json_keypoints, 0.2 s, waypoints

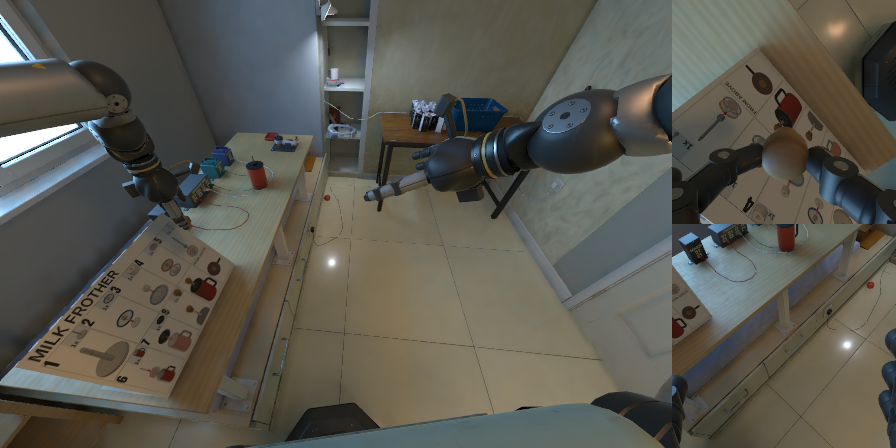R 481 -171 497, 64 44 -63, 57 -82 0, 126, tips 0 -75 145, 23 74 147, 0 74 147, -23 74 147. L 596 342 336, 1 0 -100, -84 -54 -1, 24, tips 0 22 144, 23 -87 142, 0 -19 146, -23 -78 145. Base. Camera 139 -14 740, 70 -7 -71, -11 -99 0
{"right": {"points": [403.8, -224.5, 572.5, 439.2, -111.3, 497.3, 522.3, -231.4, 497.4], "thumb": [0.0, -75.3, 145.1], "index": [23.0, 73.6, 146.7], "middle": [0.0, 73.6, 146.7], "ring": [-23.0, 73.6, 146.7]}, "left": {"points": [594.4, 341.3, 455.9, 577.0, 329.7, 335.7, 614.1, 353.4, 336.1], "thumb": [0.0, 22.4, 144.2], "index": [23.0, -86.5, 141.5], "middle": [0.0, -19.3, 145.8], "ring": [-23.0, -78.0, 144.8]}, "base": [0.0, 0.0, 0.000]}

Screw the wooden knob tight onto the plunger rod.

{"right": {"points": [400.6, -220.2, 574.3, 436.3, -107.2, 498.8, 519.3, -227.4, 499.4]}, "left": {"points": [591.5, 345.2, 456.2, 580.7, 337.1, 336.0, 605.3, 352.8, 336.3], "thumb": [0.0, 7.5, 139.2], "index": [23.0, -86.6, 141.5], "middle": [0.0, 2.6, 137.1], "ring": [-23.0, -77.6, 145.0]}, "base": [5.2, -0.9, 0.002]}
